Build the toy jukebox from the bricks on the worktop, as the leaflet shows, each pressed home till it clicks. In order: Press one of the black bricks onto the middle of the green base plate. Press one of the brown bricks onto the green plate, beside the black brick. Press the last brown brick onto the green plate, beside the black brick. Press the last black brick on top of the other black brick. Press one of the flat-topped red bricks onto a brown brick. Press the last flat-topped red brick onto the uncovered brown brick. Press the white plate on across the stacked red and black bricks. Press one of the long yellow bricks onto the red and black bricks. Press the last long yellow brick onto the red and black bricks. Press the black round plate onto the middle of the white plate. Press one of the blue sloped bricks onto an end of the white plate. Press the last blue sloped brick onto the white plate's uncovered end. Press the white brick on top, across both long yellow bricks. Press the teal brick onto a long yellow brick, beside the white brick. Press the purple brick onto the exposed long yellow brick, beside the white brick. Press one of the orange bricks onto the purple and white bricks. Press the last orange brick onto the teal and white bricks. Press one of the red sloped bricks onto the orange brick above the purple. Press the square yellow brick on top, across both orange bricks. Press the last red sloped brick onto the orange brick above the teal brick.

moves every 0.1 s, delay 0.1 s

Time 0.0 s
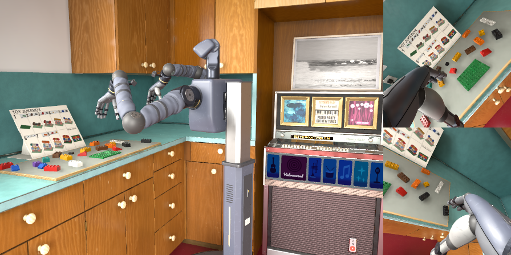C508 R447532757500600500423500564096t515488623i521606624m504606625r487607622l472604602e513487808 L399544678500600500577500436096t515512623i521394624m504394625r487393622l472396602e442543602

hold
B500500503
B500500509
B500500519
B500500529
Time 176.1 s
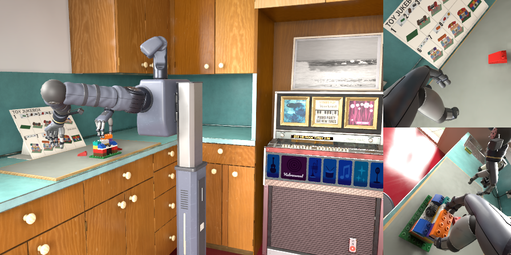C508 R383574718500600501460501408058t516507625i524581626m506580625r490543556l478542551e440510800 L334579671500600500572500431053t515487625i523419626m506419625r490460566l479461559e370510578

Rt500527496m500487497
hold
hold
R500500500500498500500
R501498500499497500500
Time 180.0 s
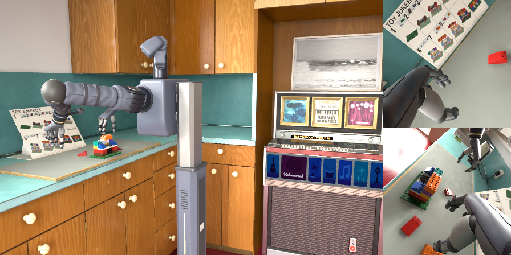C508 R378575752500600500449500414075t515501624i523592626m506592625r490541565l479539559e458515809 L334579671500600500572500431053t515487625i523419626m506419625r490460566l479461559e370510578

R496528531501504501500
R498517517
hold
hold
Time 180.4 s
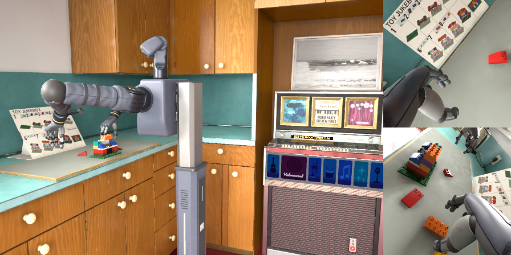C508 R376586766500600500444500417075t515502624i523592626m506592625r490541566l479539560e461521810 L334579671500600500572500431053t515487625i523419626m506419625r490460566l479461559e370510578

hold
hold
hold
Rt500509500i500493500m500491500
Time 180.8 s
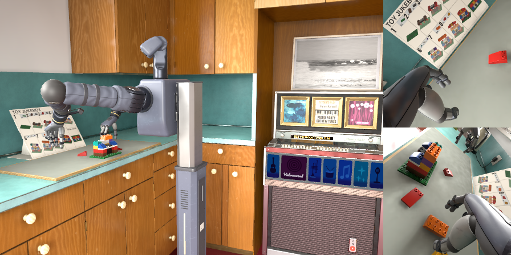C508 R376586766500600500444500417075t515502624i523592626m506592625r490541566l479539560e461521810 L334579671500600500572500431053t515487625i523419626m506419625r490460566l479461559e370510578

R500502500500501500500t500513500i500489500m500488500
R500510499t500512500i500489500m500488500
R500519500t499500500i500499500m500499500
R500520500t500509499i500496499m500496499r500500499l500500499
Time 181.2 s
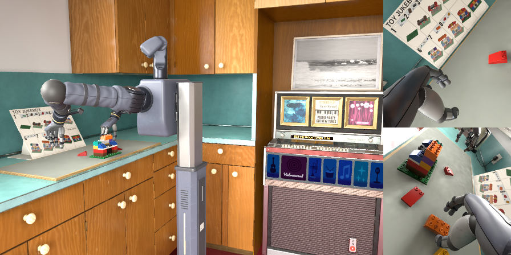C508 R376589766500600500444500417052t516514624i523581626m506580625r490541566l479539560e461522810 L334579671500600500572500431053t515487625i523419626m506419625r490460566l479461559e370510578

R500515500t500501500i500497500m500497500r500499500l501500500
R500509500t500504500i500495500m500495500
R500505500t500505500i500497500
R500502500t501520496i499490498m500492498r500501498l500500498
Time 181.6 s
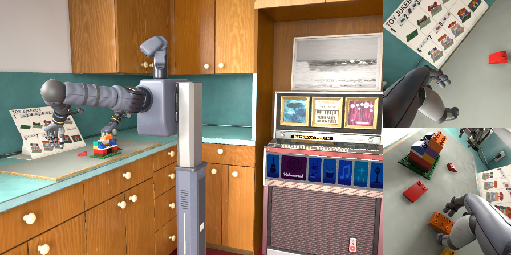C508 R376595766500600500444500417046t515516624i523578625m506577625r490540566l479539560e460525810 L334579671500600500572500431053t515487625i523419626m506419625r490460566l479461559e370510578

Rt500505500i500497500m500498500r500501500l499500500
Rt500495501i500501501m500501501
Rt499488502i501504501r500500501l500500501
Rt500501500i501497500m500497500
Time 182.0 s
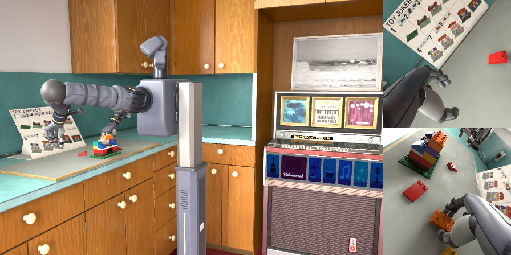C508 R376595766500600500444500417038t515521624i523575626m506575625r490541566l478539559e460525810 L334579671500600500572500431053t515487625i523419626m506419625r490460566l479461559e370510578

Rt500505500i500494500m500495500
Rm500495500
Rt500504500i500495500m500495500
Rt500504500i500494500m500495500
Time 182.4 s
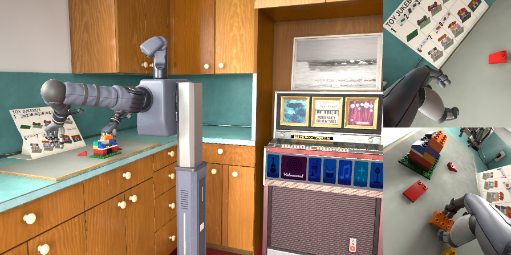C508 R376595766500600500444500417031t515524624i524570626m506570625r490540566l479539560e460525810 L334579671500600500572500431053t515487625i523419626m506419625r490460566l479461559e370510578

Rt500501500i500494500m500495500
Rt500505499i500498499m500498499
R501501500t501515496i499494498m500495497r500500498l500500498
Rt502525493i499491497m499491496r500500497
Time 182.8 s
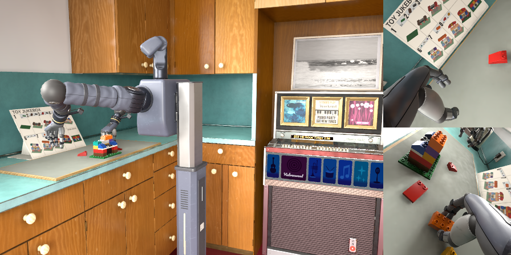C508 R376595766500600500444500417028t515524625i524567626m506568625r490540566l479539560e460525810 L334579671500600500572500431053t515487625i523419626m506419625r490460566l479461559e370510578

Rt502525492i498489497m499490496l501500497
R500500500i498488496m499488496r500500497
Rr500500497l501501498
Rl501500498
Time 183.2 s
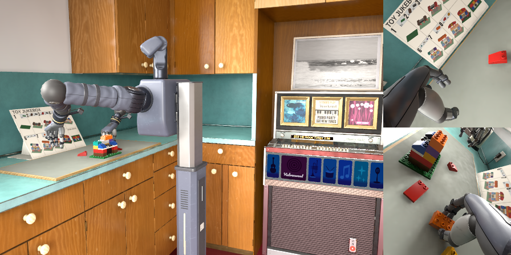C508 R376596766500600500444500417026t515526624i523567625m506568625r490540562l479539556e460525810 L334579671500600500572500431053t515487625i523419626m506419625r490460566l479461559e370510578

Rr500500497l500500498
R500499500
R500495500r500500497l500500498
R500489500
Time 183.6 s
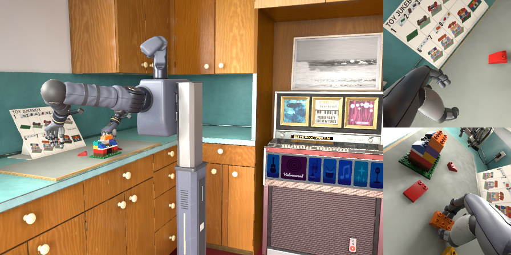C508 R376595766500600500444500417026t515526624i523567625m506568625r490540559l479540554e460525810 L334579671500600500572500431053t515487625i523419626m506419625r490460566l479461559e370510578

R500481500r500501498l500501498e502490501
R500474498500499500500e501486501
R500469490500492500500e495487499
R500468479500483499500r499501499l500501499e487489496
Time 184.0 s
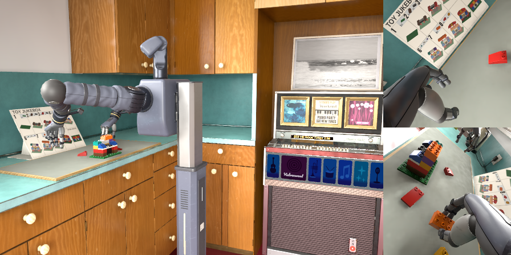C508 R376586765499600500445500416026t515526624i523567625m506568625r491541557l479541552e461521810 L334579671500600500572500431053t515487625i523419626m506419625r490460566l479461559e370510578

R500468465500473499500
R499469455500465500500
R499471451500462500500r500502499
R499473451500461499500e454491476
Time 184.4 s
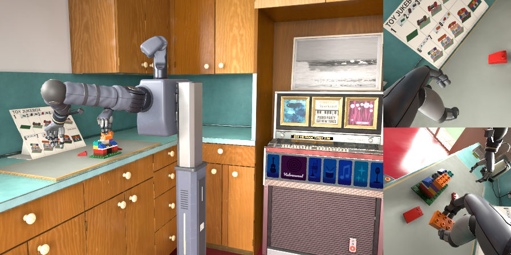C508 R376573750499600500485500401026t515526624i523567625m506568625r490542556l478541551e451518807 L334579671500600500572500431053t515487625i523419626m506419625r490460566l479461559e370510578

R500478451500461499500e451490470
R500484451500461500500e451495465
R500492451500461500500e454497461
R500498451500462499500e454501455
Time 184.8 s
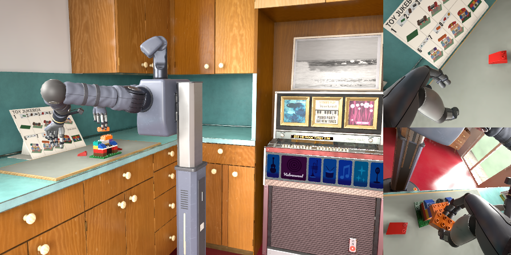C508 R376564729499600500543500410026t515526624i523567625m506568625r490543556l478541551e430515794 L334579671500600500572500431053t515487625i523419626m506419625r490460566l479461559e370510578

R499502451500462499500e457503450
R500505453500463500500e462503448
R501507462500469500500e472504455
R500506473500478500500e482501466
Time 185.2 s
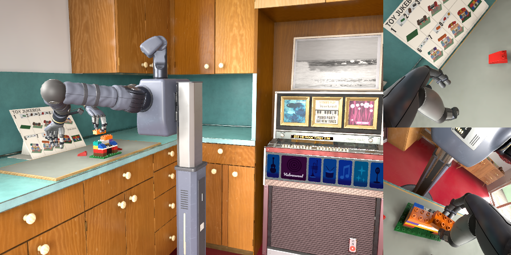C508 R376565708500600500584500446026t515526624i523567625m506568625r490543556l478541551e412515773 L334579671500600500572500431053t515487625i523419626m506419625r490460566l479461559e370509578

R500505486500489500500e491500481
Re497502494
hold
hold
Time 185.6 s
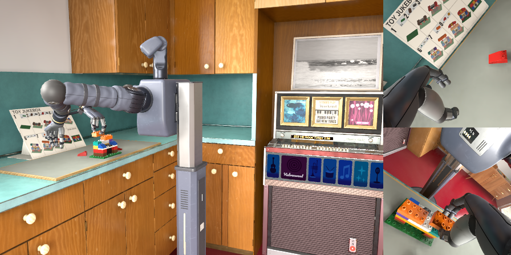C508 R376567703500600500591500459026t515526624i523567625m506568625r490543556l478541551e407516764 L334579671500600500572500431053t515487625i523419626m506419625r490460566l479461559e370510578

hold
hold
R501508501500499501500
R501515503499499500500
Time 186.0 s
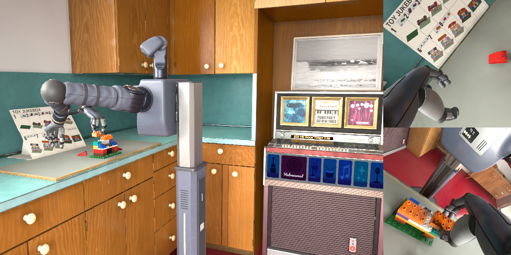C508 R376567703500600500591500459026t515526624i523567625m506568625r490543556l478541551e407516764 L334579671500600500572500431053t515487625i523419626m506419625r490460566l479461559e370510578

R501514505
R501509504
R502505502
R502504501
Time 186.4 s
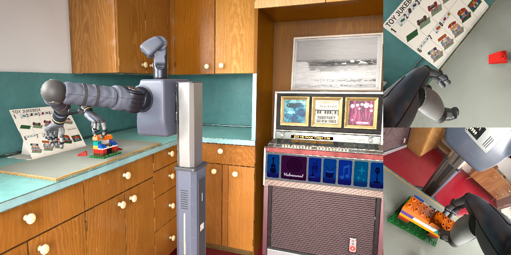C508 R377573704500600499591499460026t515526624i523567625m506568625r490543556l478541551e408520765 L334579671500600500572500431053t515487625i523419626m506419625r490460566l479461559e370510578

R501504501
R500504501
hold
hold
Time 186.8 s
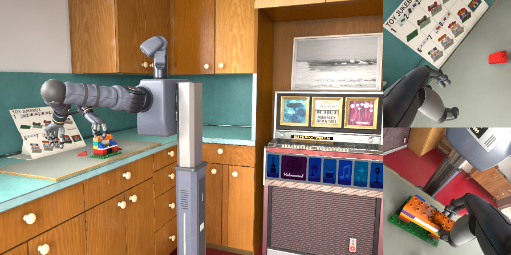C508 R377574705500600499592499460026t515527624i523567625m506567625r490543556l478541551e408521766 L334579671500600500572500431053t515487625i523419626m506419625r490460566l479461559e370510578

R500503500t503528490i499485496m500487495
R500505500t504534487i498482495m500484494
R500507500t504535485m500483493
R500510500i498482494e500500500
R500513500e500502499
R500515500
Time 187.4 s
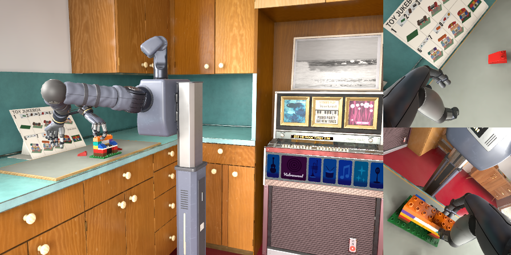C508 R377575705500600499591500460025t515527624i524567625m507567625r490543556l478541551e408520765 L334579671500600500572500431053t515487625i523419626m506419625r490460566l479461559e370510578

R500513501
R500512501
R500506501
R500500501
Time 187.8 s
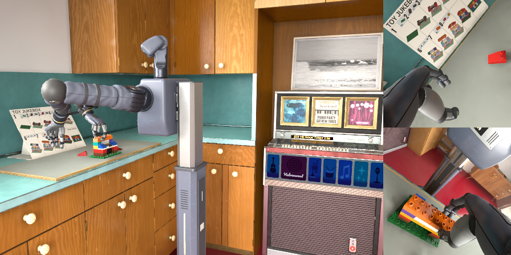C508 R377576704500600499591500460025t515526624i524566625m507566624r490543556l478541551e408521765 L335579671500600500572500431053t515487625i523419626m506419625r490460566l479461559e370509578

R499500501
hold
hold
R500501501
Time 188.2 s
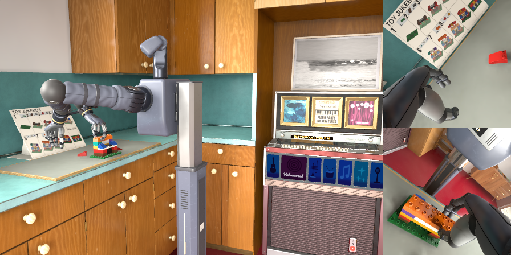C508 R377575704500600499591499460025t515526624i524566625m507567624r490543556l478541551e408521765 L334579671500600500572500431053t515487625i523419626m506419625r490460566l479461559e370509578

Rt503527491i498487496m499488496
R500500501t501510498i499495499m500496499 L500501500
R500499501t500499500i500501500m500501500
R500498501t500498500i500502500m500502500 L500502501
R500495501t500497500i500503500m500503500
R500485500t500497500i500504500m500504500
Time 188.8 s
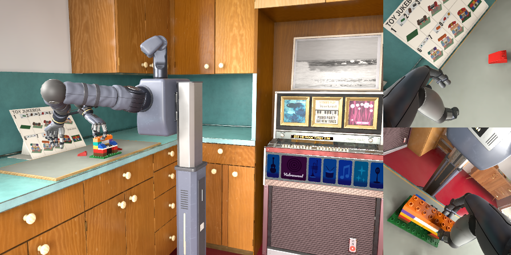C508 R377575705500600499591499460029t515524624i524568625m507568624r490543556l478541551e408521765 L334579671500600500572500431053t515487625i523419626m506419625r490460566l479461559e370509578

R500476501500501501500t500488500i500512500m500512500r500498504l500499502 L501498500
R501476511500509500500t500490500i500510500r500499503l500498505 L501497499
R501481523500519500500m499507501r500498507l500499504e516487528 L502495501
R500489538500530500500r500499504e528490543 L508493511
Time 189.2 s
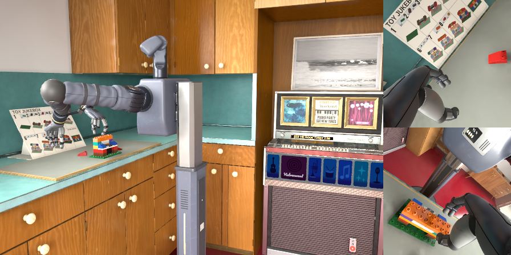C508 R377567706500600499589500455048t515515624i524578625m507579625r490542558l478540553e409517768 L334579671500600500572500431053t515487625i523419626m506419625r490460566l479461559e370509578

R500494548500539500500i500501500r500500504l501500502e537496551 L517491523
R500498553500543500500r500500502e544500552 L527488536
R501503553499543500500r500500502l500500502e549502548 L535486546
R500509553499543500500m500501500r500500502l500500502e552501542 L538484549
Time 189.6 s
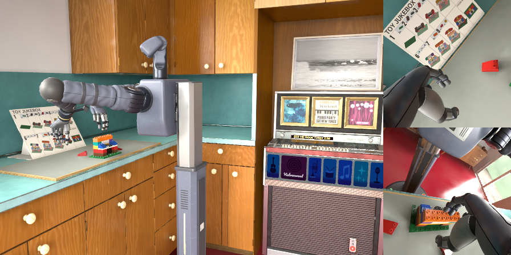C508 R376563725499600500554500416053t515512624i524580625m506580626r490541563l479540557e424514788 L341575680500600500572500431053t515487625i523419626m506419625r490460566l479461559e366507585

R500513552500543500500r500500502 L538483548
R500518551500543500500r500499501 L538483548e485482556
R500522551500543500500r500499501l500500501 L539484549e489480561
R500524552500543500500 L538486549e494483562
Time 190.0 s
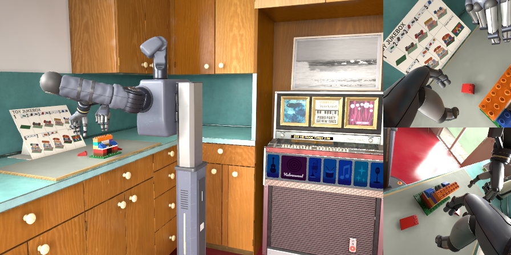C508 R376569747500600500492500400053t515512624i524581625m506581626r490541566l478540559e446516804 L357568701500600500572500431053t515487625i523419626m506419625r490460566l479461559e358500607

R500525553500543500500 L538489549e499487563
R500524552500543500500l501499501 L538494549e503491564
R499522549501542500500 L538501548e508495565
R499519540501534500500 L538512548
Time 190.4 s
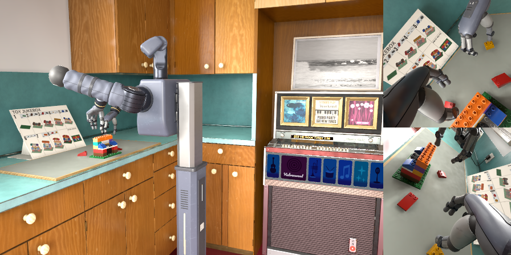C508 R376580770500600499433500426053t515512624i524581625m506581626r490540566l478539559e465517811 L373563722500600499572500431053t515487625i523419626m506419625r490460566l479461559e357494634

R500516529501524501500 L536522546
R500510515501513501500 L529533538
R499503504 L521540527e511524540
L511541513e506523524
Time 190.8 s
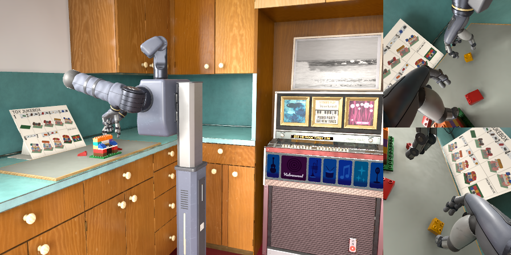C508 R376586784499600500410499456054t515512624i524581625m506581626r490540566l479539560e472517812 L388572742500600499572499431053t515487625i523419626m506419625r490460566l479461559e362499661

L503536502e501521511
L500521498
L500507499
hold
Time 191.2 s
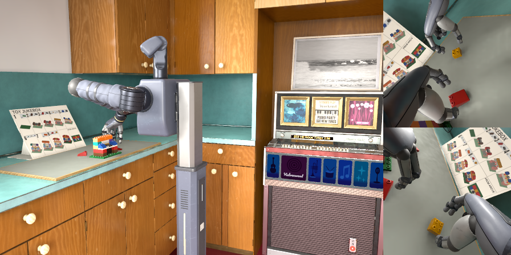C508 R376586783499600500410500456053t515512624i524581625m506581626r490540566l479539560e472517812 L391586745500600499572500431053t515487625i523419626m506419625r490460566l479461559e364507668

L500500500
L500502499t500496500i500504500m500504500
R500500500 L499512498t500495500i500505500m500505500
L499521499i500505500m500505500
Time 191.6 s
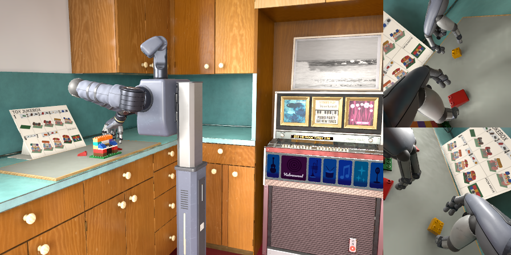C508 R376586783499600500410500456053t515512624i524581625m506581626r490540566l479539560e472517812 L391587745500600500572500431052t515487625i523420626m506419625r490460566l479461559e364508668

L499522499t500496500i500506500m500505500
L500516500t500496500i500506500m500505500e499517501
L500510500t499496500i500506500m500505500e499517500
L500506499t499495500i500506500m500505500e499514499
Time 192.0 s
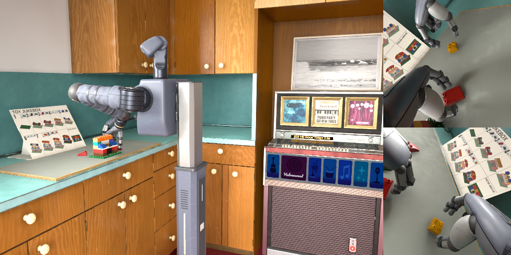C508 R376586784499600500410500456053t515512624i524581625m506581626r490540566l479539560e472517812 L391595745500600500572500431039t516481625i523428626m506426625r490460566l479461559e364514669

Lt500495500i500506500m500505500e498508497
Lt500495500i500507500m500505500
L500500500t500499500i500502500m500505500
L500499500t500498499i500503499m500501499
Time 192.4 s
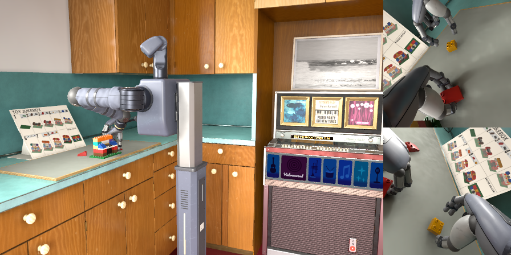C508 R376586783499600500410500456053t515512624i524581625m506581626r490540566l479539560e472517812 L391597745500600500572500431029t515477625i524434626m506432626r490460566l479461559e363518668

L501494500t501488497i499507498m500504498r500499499l500500499
L501487500t502478494i499511497m500507497r500500497l500500498
L500473500t503472492i498514496m500511496l501500497
L499458499500499500500t503474492r500500497e498473492
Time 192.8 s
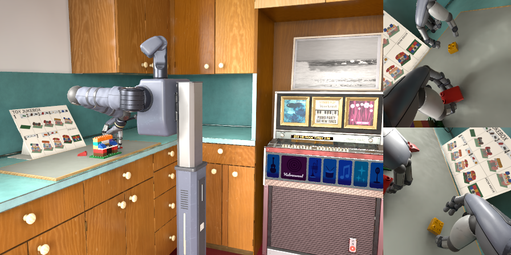C508 R376586784499600500410500456053t515512624i524581625m506581626r490540566l479539560e472517812 L391593745500600500572500431027t515476624i524435626m506433625r490460565l479461558e363517668

L497450492500497500500r500500497l501499497e499466489
L496448483500494500500i498514495r500500497e497466482
L492454472499489500500r500500497l500500498e496472478
L489464464499486500500r500500497l500500498e495476474
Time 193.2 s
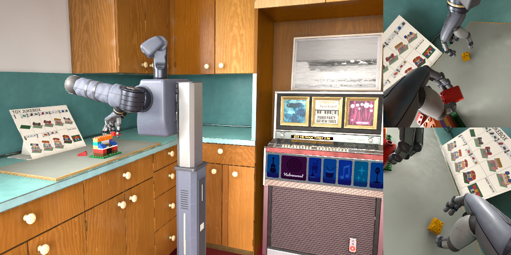C508 R376586784499600500410500456053t515512624i524581625m506581626r490540566l479539560e472517812 L390571740500600500577500436026t515475624i524435626m507433625r491460561l479460555e362504662

L488480461500485500500e494484473
L488496462500485500500r499499497l500499498
L490507470499487500500
L493512478499491499500
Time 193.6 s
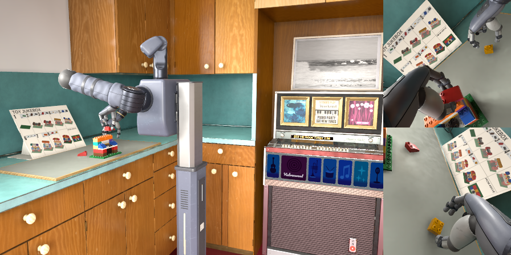C508 R376586783499600500410500456053t515512624i524581625m506581626r490540566l479539560e472517812 L385565724500600501589500454026t515475624i524435626m507433625r490460558l479460552e359497651

L497510488499495500500r500499499l500499499
hold
hold
Lr500498499
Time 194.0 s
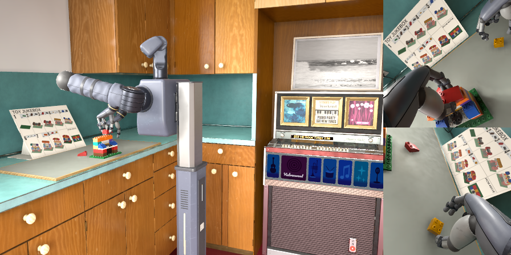C508 R376586783499600500410500456053t515512624i524581625m506581626r490540566l479539560e472517812 L384568720500600500591500460026t515475624i524435626m507433625r490459557l478459551e358499648

R500501500t500505500i500496500m500496500 L500500500
R500510499500501500500i499498500m500498499l500500499 L499502500501497500500
R501519499t501512499i499494500m500494499r500500498l500500498 L499505500501495500500
R501520500t500502500i500499500m500498500r499500500l500500499 L499505501501496500500
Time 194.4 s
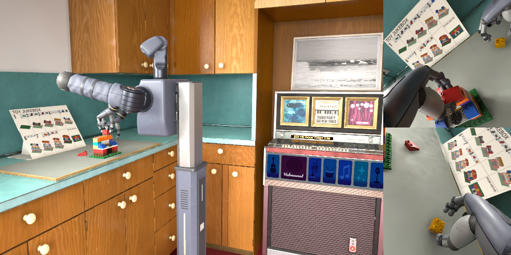C508 R376589783499600500410500457047t515516624i524578625m506578625r490540566l479539560e471518812 L383568720500600500593500462026t515475624i524435626m507433625r490457556l478458551e358499649

R500516501500501500500t500509499i500494499m500494499r500500498l500500499 L500504501
R500510500t499497501i501500500m500500501r500500501l500500501 L500504500
R500505499500500500500 L500504499
Ri500502501m500502501
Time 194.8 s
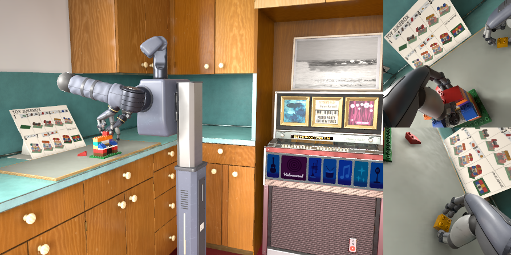C508 R376595783500600500409500458038t515521624i524574625m506575625r490540565l479539559e470520812 L383570720500600501593500465026t515475624i524435626m507433625r490457556l478458551e358501650

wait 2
Rt500506500i500494500m500494500 L500502500t505467488i498519494m499515494
R500500500 L501504500t505464486i497520493m499516493
Rt500506500i500494500 L501507500
Rt500505500i500494500m500494500 L501510500m499516493
